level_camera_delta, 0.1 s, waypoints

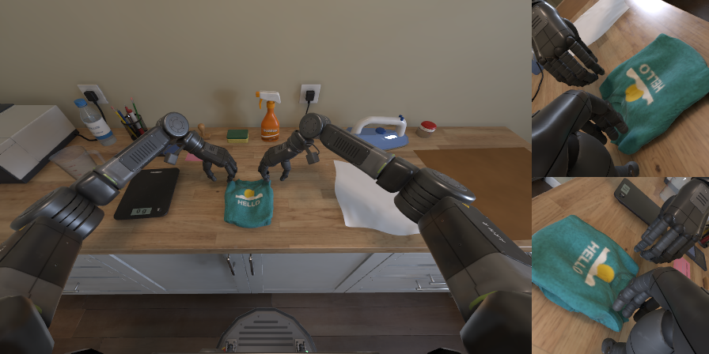R 31 507 452, 0 100 0, -100 0 0, 34, tips 15 23 124, 21 72 125, 4 71 125, -13 72 122, -27 74 109. L -152 508 451, 0 100 0, -100 0 0, 35, tips 15 -22 124, 22 -72 125, 4 -72 126, -13 -73 122, -28 -75 109. Base. Head 0 48. Camera 1481, 0 74 67, 100 0 0

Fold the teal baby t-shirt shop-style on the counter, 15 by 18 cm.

R482509499500500500501t500499500i500501500m500500500r500501500l500501500 L518509500500499500499t500500500i499500500m500501499r500500500l500500500 B499500500 E499499
